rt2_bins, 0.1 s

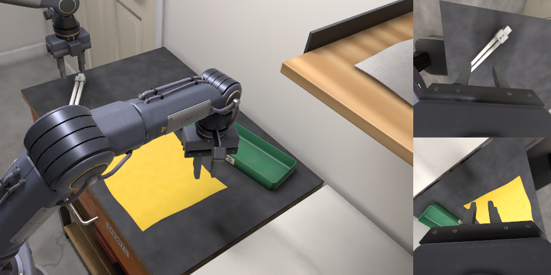R 528 -279 149, -1 0 -100, -88 48 1, 26. L 497 277 103, -1 0 -100, 100 0 -1, 48. Camera 76 -701 832, 53 50 -68, 75 -65 10

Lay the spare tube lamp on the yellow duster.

0 132 124 120 128 129 144 195 128 129 120 128 127 102 145
